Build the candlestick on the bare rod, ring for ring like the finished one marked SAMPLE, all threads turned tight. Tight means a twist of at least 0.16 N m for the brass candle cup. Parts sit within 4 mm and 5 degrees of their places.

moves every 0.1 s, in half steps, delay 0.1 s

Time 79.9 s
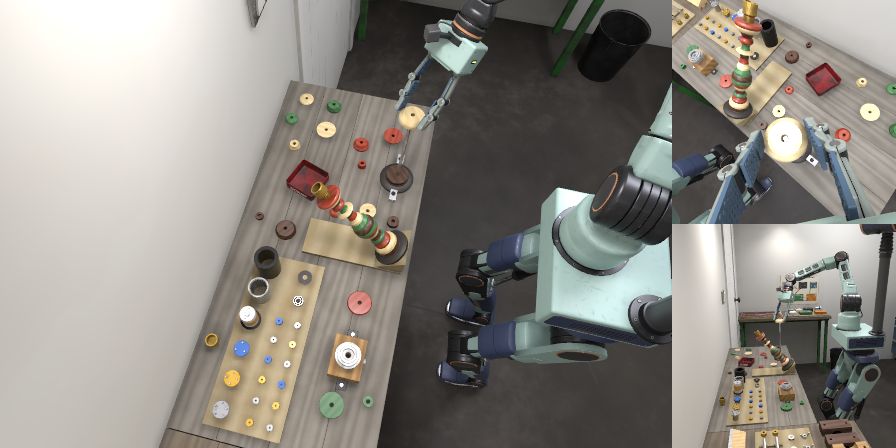C565 R538703406458585467437500578056e645615399

R501512502
R501526502
R498542501
R500558500
R501570502
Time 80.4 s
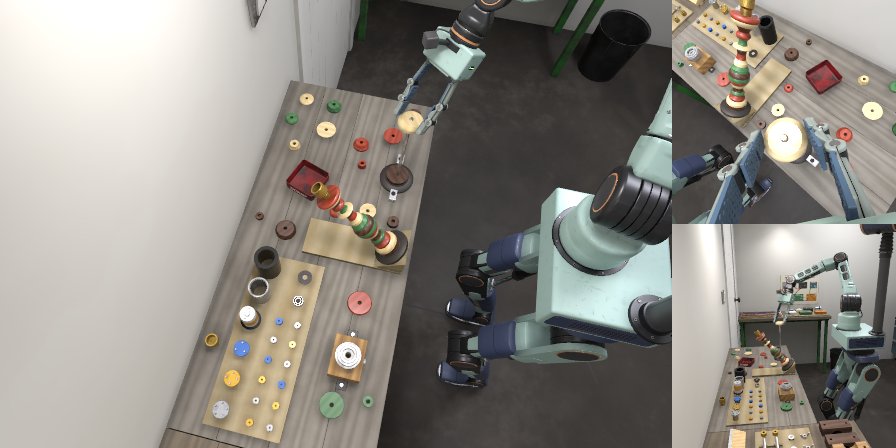C565 R538707406458584466437500578056e644617401

R501576502
R498580501
R498582501
R501580502
R501580502
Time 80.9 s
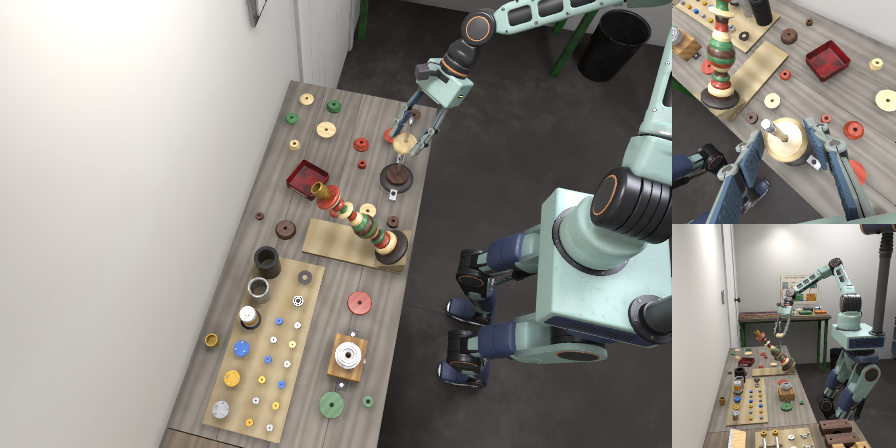C565 R538728406458584466437500578056e640626409

R500580500
R500578500
R500576500
R500570500
R500554503
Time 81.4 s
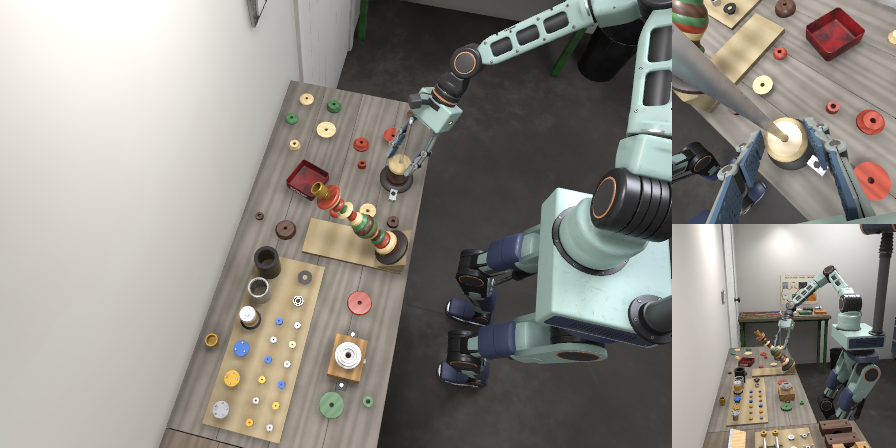C565 R539752407458584466437500578056e635639416

R500536500502500499514
R500516500
hold
R501500502
hold
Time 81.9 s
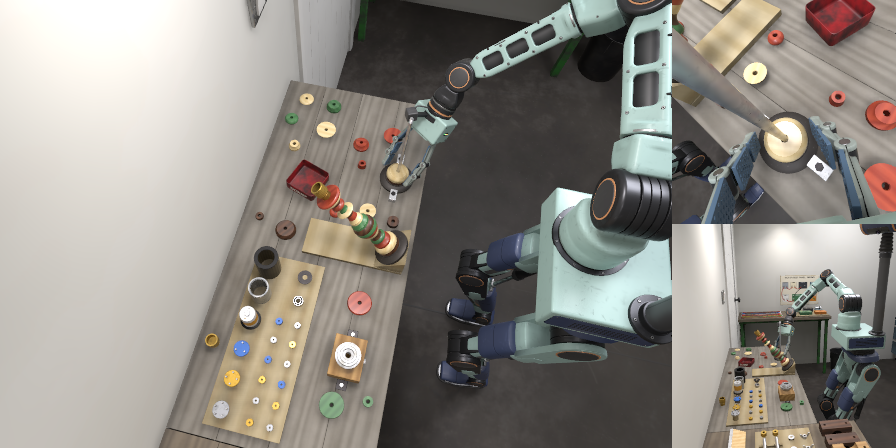C565 R538761407459585467437500578070e632644419

hold
hold
R506488511
R513476526500500500497e528500496
R516460546e533498494
R508452562498500501494
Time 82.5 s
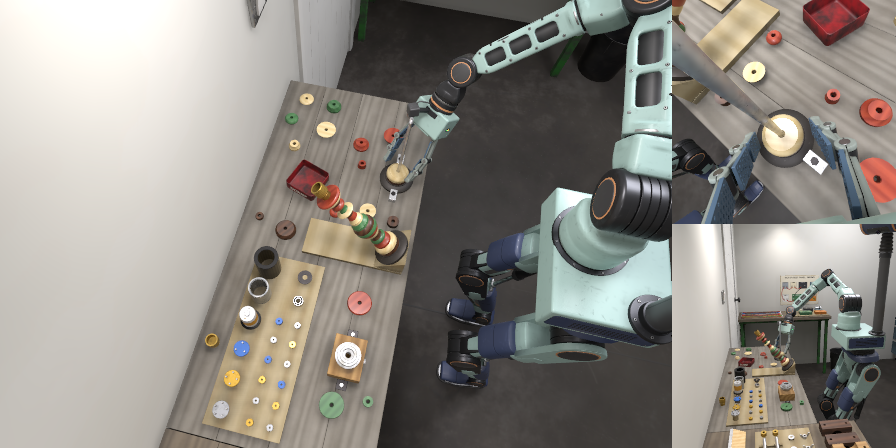C565 R540758410459585467437500578069e635643418

R483462572
R455482569
R427502560
R413518551
R414534537
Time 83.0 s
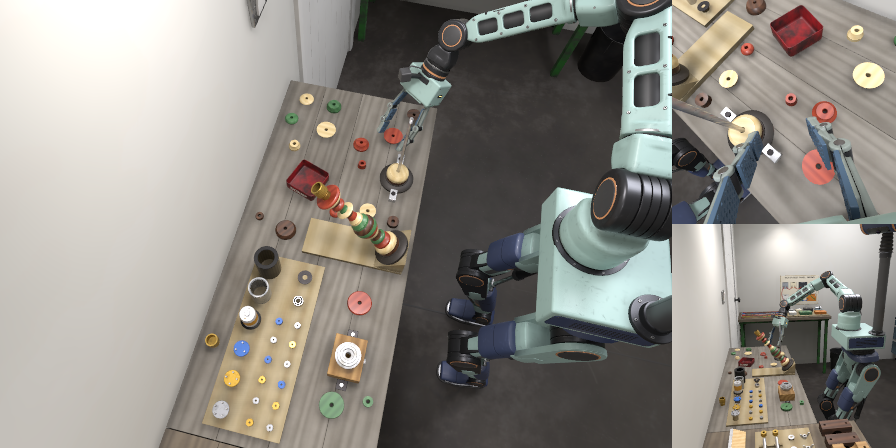C565 R532751427459584466437500578063e631648420

R425544528503502500497
R452544517
R475538507
R491524502
R498508501
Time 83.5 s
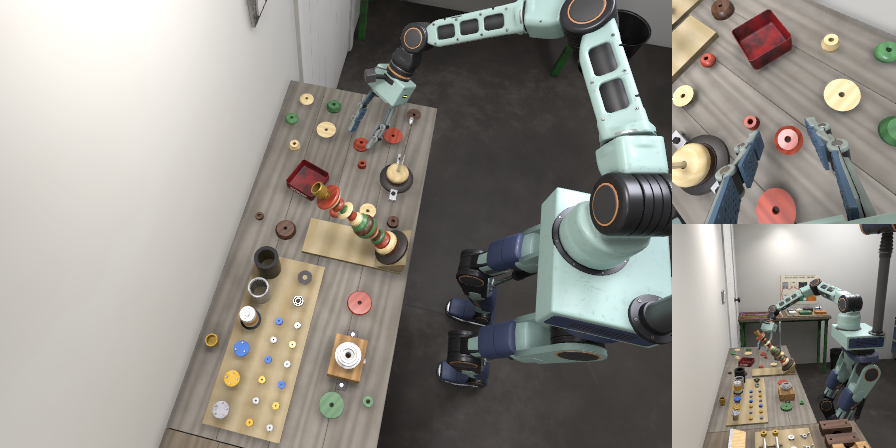C565 R516761434459585466437500578060e614660424

R500500500500500500500
hold
hold
hold
hold
R500510500
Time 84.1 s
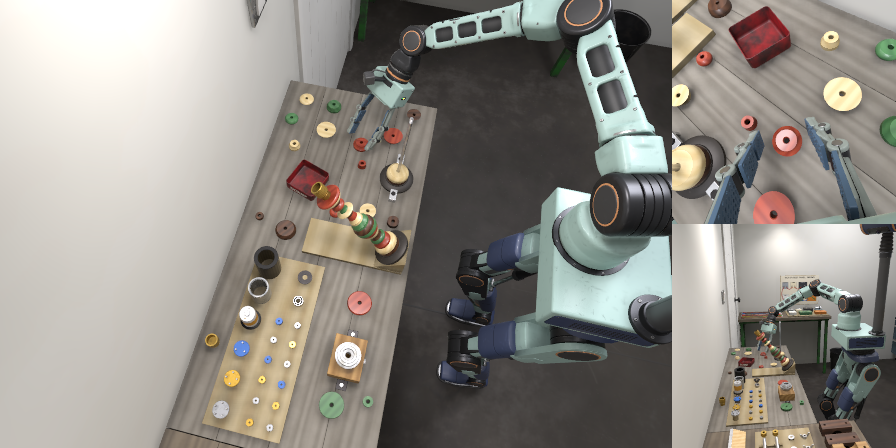C565 R515762434459585467437500578060e614660424

R501520502
R500524500
R500522500500500500494
R500516500
R501508502
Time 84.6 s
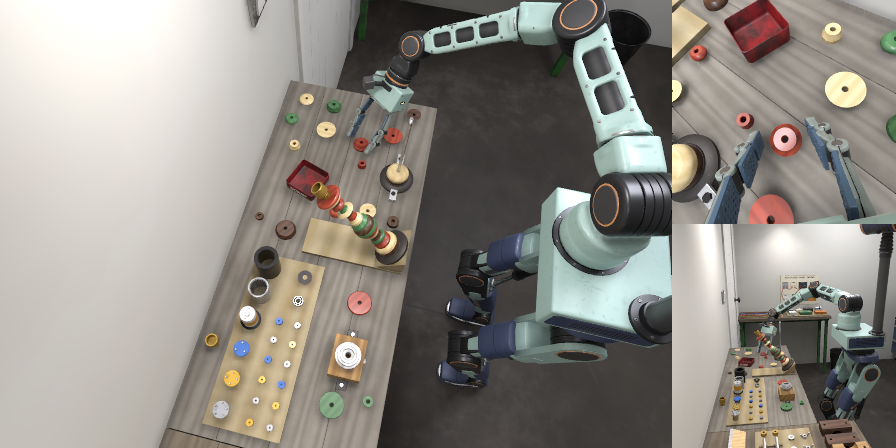C565 R515766434459585466437500578060e613663424

hold
hold
R500502500500500500478
hold
hold
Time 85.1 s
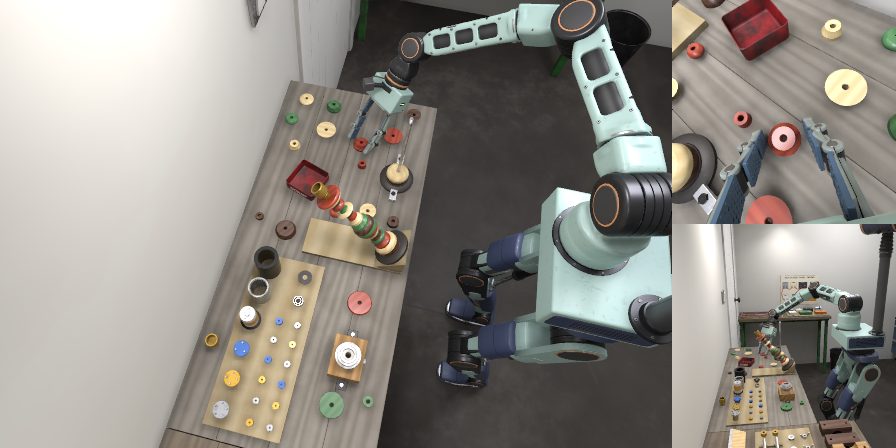C565 R515767434458585467437500578049e613664424

hold
R502502499
hold
R502492499
R502478499
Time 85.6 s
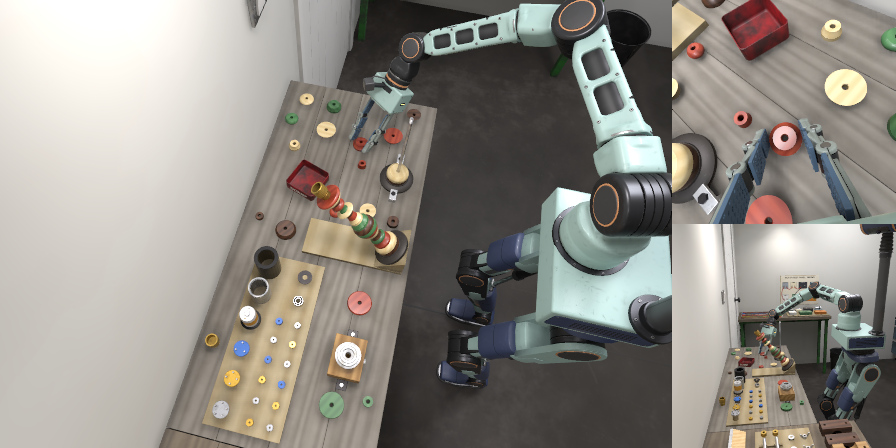C565 R516767434458585467437500578042e613664424

R502454496
R507428489e522450493
R512410486e531438488
R515402483e530434484
R515400480e532432480
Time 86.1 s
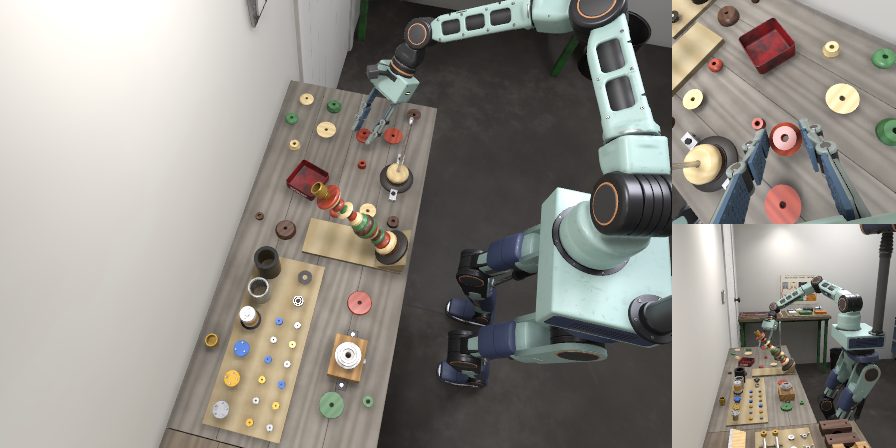C565 R517753432458585467438499578042e617653422

R517400479e530434476
R518402478e530436474
R518402478e529440472
R520404477e529444469
R520404474e531444465
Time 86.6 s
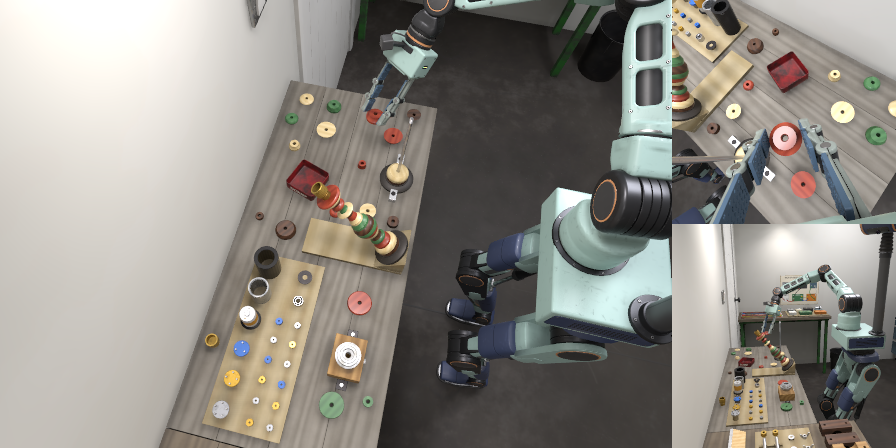C565 R522728427458585467438499578042e626634415

R525406470e533446464
R528408465e536446459
R535422457
R543442448
R545470447
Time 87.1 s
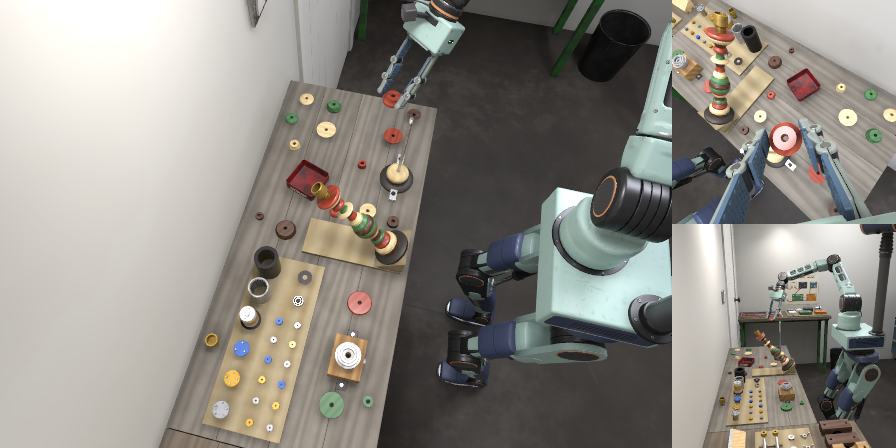C565 R530700417458585467438499578042e636618404

R540504453
R527524466
R513526484
R503522495
R500520500
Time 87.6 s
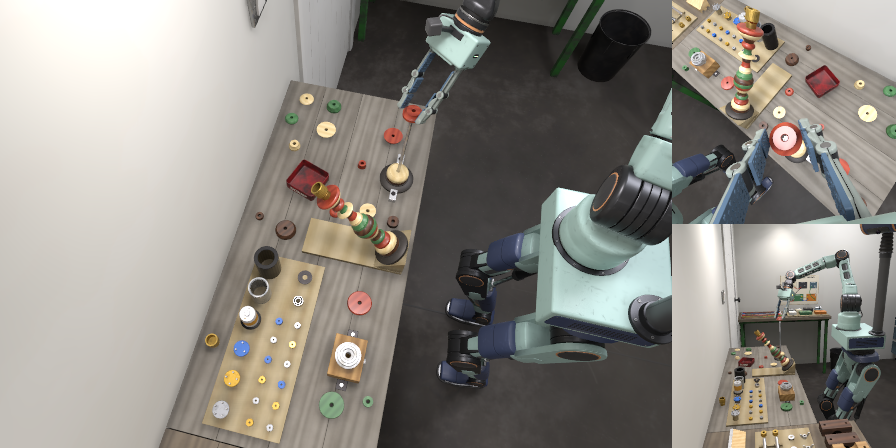C565 R539700406458585467437500578042e644613397

R500514500
hold
hold
hold
R500510500
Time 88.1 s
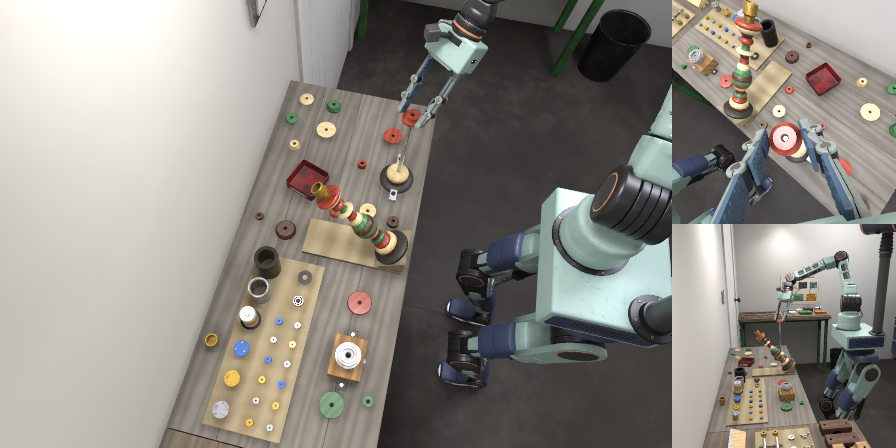C565 R539703406458585466437500578042e644614398

R500524500
R498540501
R500552503
R500564500
R500574500
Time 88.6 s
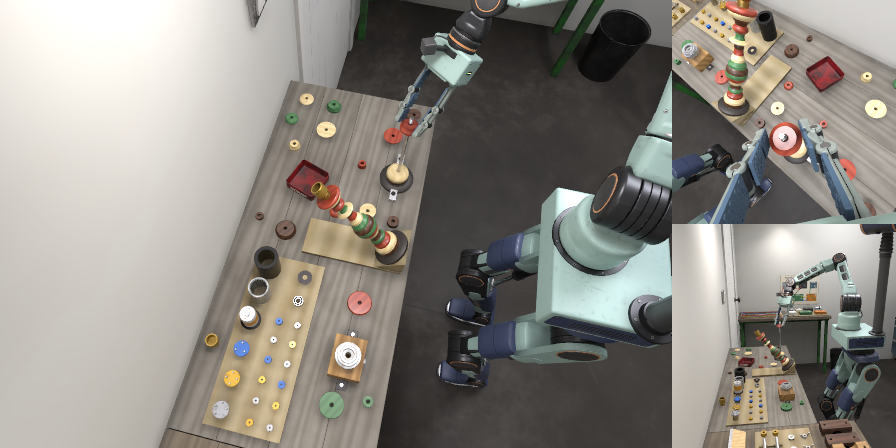C565 R539711406459584466437501578042e643618401

R501576502
R500576500
R500576500
R500576500
R501576502
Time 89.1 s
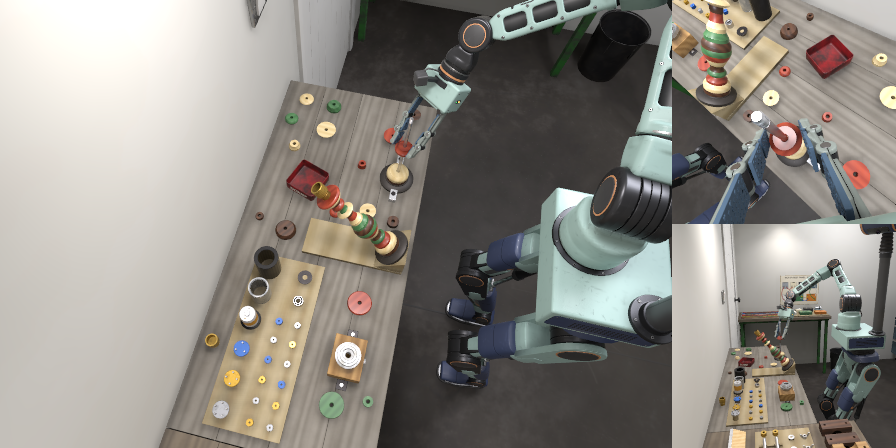C565 R539734407458584466437500578042e639627409

R501576502e485544527
R498572501e484542525
R500564500e483536521
R500550500e487528516
R501534502502500499514e489518509
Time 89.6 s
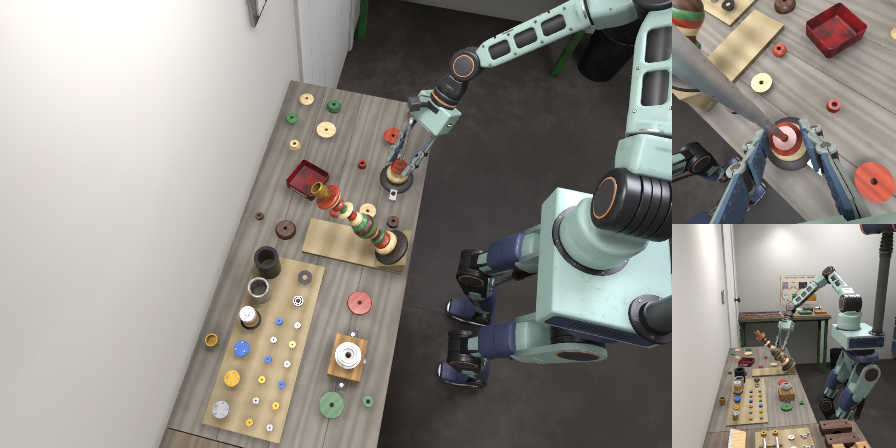C565 R539754407458584466437500578042e635639417

R500514500
R500504500
hold
hold
hold
R511492511500502500500
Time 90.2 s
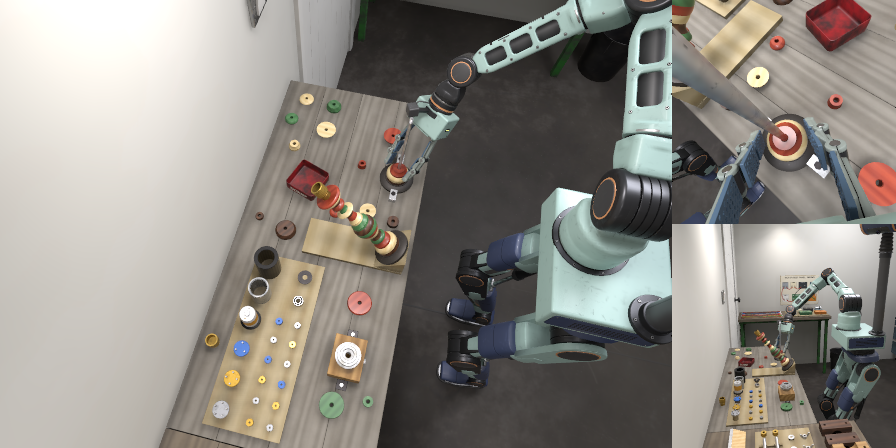C565 R539757407459585467437500578057e634641418

R521484524500504500500
R523474545500508500500
R514468563500512500500
R483472572500516500500
R452480571500520500497
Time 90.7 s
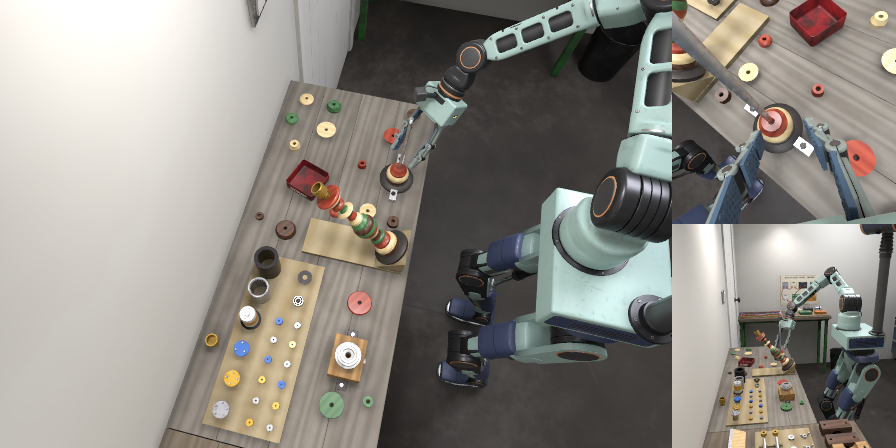C565 R543752416457585470442500581057e639639416

R429488561500522500500
R418492554500524500500
R414496550500524500500
R411496545501526502500
R411498539503528500500
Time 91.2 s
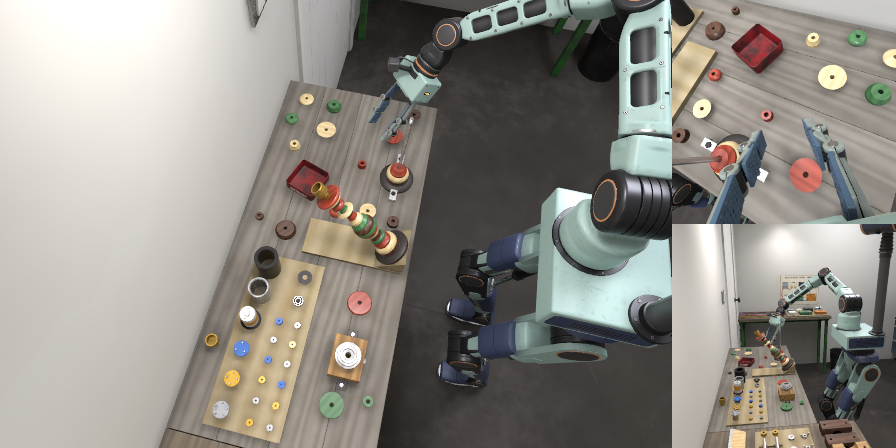C565 R524748433452585478460501592054e625641418

R410498538503528500500
R410498538501526502500
R410500538501526502500
R408504535503526500500
R406512533502526499500
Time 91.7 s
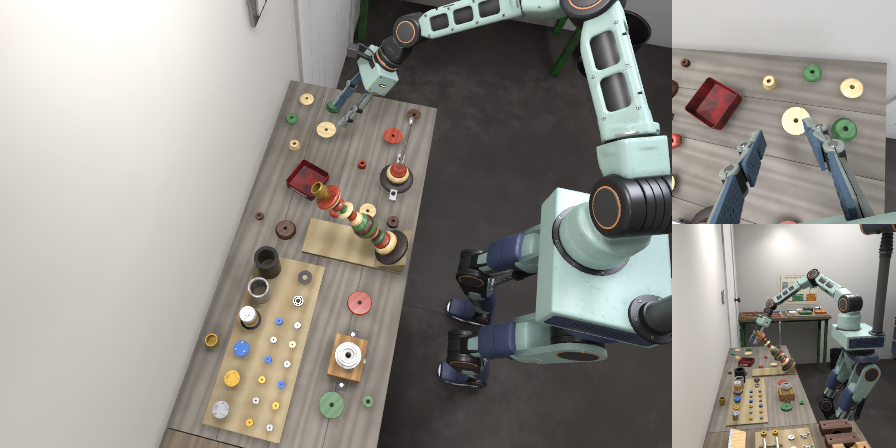C565 R499748443447584491484501599054e604643417

R406520533500524500500
R409528533501522502500
R415540531503520500500
R426548525503516500500
R449546520501512502500
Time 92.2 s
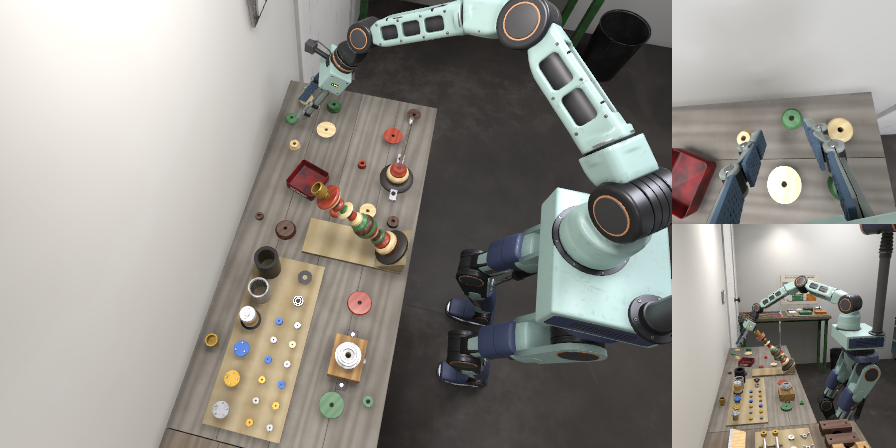C565 R476752451447585501503501600054e579654412

R476538511501508502500
R494520505
hold
hold
hold
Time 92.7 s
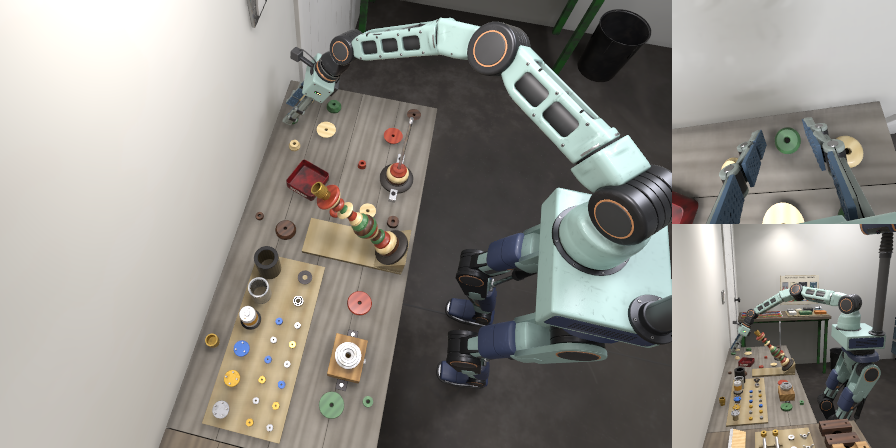C565 R467761454447584505511501599054e572664409

R500512500
R500522500
R500526500
R500522500500500500494
R500516500
